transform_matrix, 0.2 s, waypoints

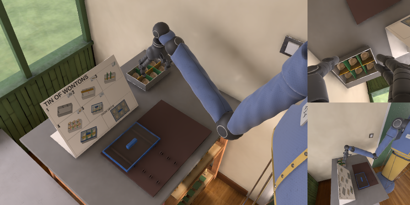R 655 -669 138, 13 -9 -99, 85 52 6, 105, tips 0 -68 177, 15 59 178, -15 59 178. Base. Camera 417 464 1171, 14 -65 -74, -98 -21 0
matrix: -0.506 0.852 0.132 0.655 0.849 0.519 -0.094 -0.669 -0.149 0.065 -0.987 0.138; gripper: 0.105; thumb: 0.000 -0.068 0.177; index: 0.015 0.059 0.178; middle: -0.015 0.059 0.178
base: 0.000 0.000 0.000

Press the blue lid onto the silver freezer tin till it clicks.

matrix: -0.364 0.916 0.166 0.627 0.917 0.384 -0.105 -0.614 -0.160 0.115 -0.980 0.136; gripper: 0.087; thumb: 0.000 -0.060 0.177; index: 0.015 0.047 0.178; middle: -0.015 0.047 0.178
